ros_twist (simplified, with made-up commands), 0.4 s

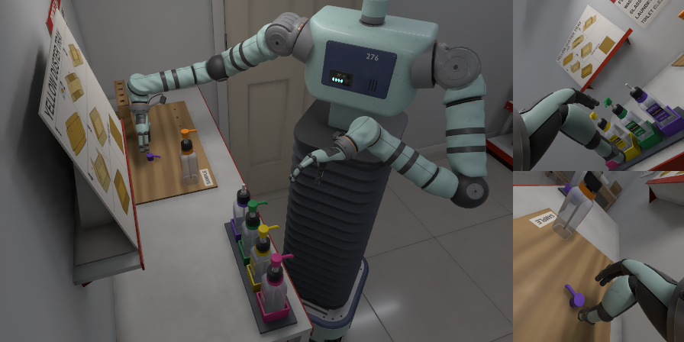R 264 -640 76, 0 0 -100, 85 53 0, 54, tips 13 6 105, 18 73 105, 4 73 105. L 334 -24 227, 48 -27 -84, -69 47 -55, 81, tips 13 10 103, 18 -86 105, 3 -89 105. Base. Camera 1042 192 879, -68 -34 -65, -46 89 1

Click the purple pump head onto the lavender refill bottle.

right_twist: {linear: {x: 0.002, y: -0.001, z: -0.108}, angular: {x: 0.00, y: 0.00, z: 0.02}}
right_gripper: {position: 0.039}
right_thumb: {thumb_x: 0.000, thumb_y: 0.008, thumb_z: 0.000}
right_index: {index_x: 0.000, index_y: -0.011, index_z: 0.000}
right_middle: {middle_x: 0.000, middle_y: -0.011, middle_z: 0.000}
left_twist: {linear: {x: 0.000, y: 0.000, z: 0.000}, angular: {x: 0.00, y: 0.00, z: 0.00}}
left_gripper: {position: 0.081}
left_thumb: {thumb_x: 0.000, thumb_y: 0.000, thumb_z: 0.000}
left_index: {index_x: 0.000, index_y: 0.000, index_z: 0.000}
left_middle: {middle_x: 0.000, middle_y: 0.000, middle_z: 0.000}
cmd_vel: {linear: {x: 0.000, y: 0.000}, angular: {z: 0.000}}
